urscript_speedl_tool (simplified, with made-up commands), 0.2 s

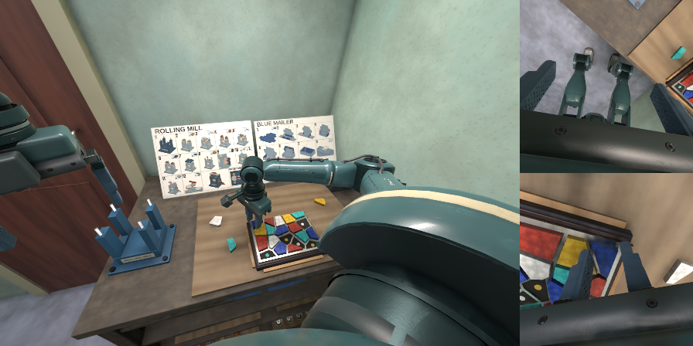R -20 469 387, 0 100 0, -68 0 73, 32. L -286 199 174, 0 100 0, 75 0 66, 110. Base. Head -41 35. Camera 535, 0 57 82, 100 0 0

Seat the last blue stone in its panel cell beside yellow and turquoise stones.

right: speedl(in_tool([0.000, 0.000, -0.010, 0.00, 0.00, 0.00]), a=5)
right: rq_move(161)
left: speedl(in_tool([0.000, 0.000, 0.000, 0.00, 0.00, 0.00]), a=5)
left: rq_move(0)
set_base([0.000, 0.000, 0.00])
set_head([0.00, 0.00])
